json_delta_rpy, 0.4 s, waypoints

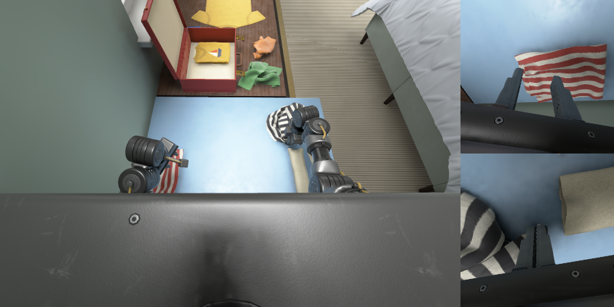R 528 -285 815, 1 0 -100, -100 0 -1, 2. L 373 218 971, 28 -1 -96, -83 51 -24, 40. Base. Head 0 66. Camera 109 0 1618, 41 0 -91, 0 -100 0

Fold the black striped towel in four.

{"right": {"position": {"x": 5.4, "y": 4.9, "z": 43.7}, "rotation": {"roll": -0.5, "pitch": -2.0, "yaw": 0.1}}, "left": {"position": {"x": 0.3, "y": -0.1, "z": 0.0}}, "base": {"forward": -0.1, "left": 0.0, "turn_left": 0.0}}
